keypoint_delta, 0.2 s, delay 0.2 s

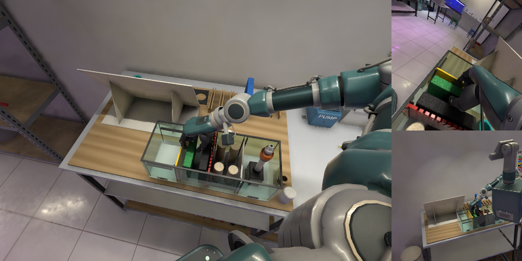R -14 565 331, -14 98 -14, -97 -11 21, 16, tips 15 24 124, 16 69 125, 6 43 72, -10 40 64, -21 39 58. Base. Head -28 54. Camera 706, 0 81 58, 100 0 0

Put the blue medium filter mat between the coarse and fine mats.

R503472501502501500495500508t500500500i500499500m500501502r500500501l500500501 B500500500
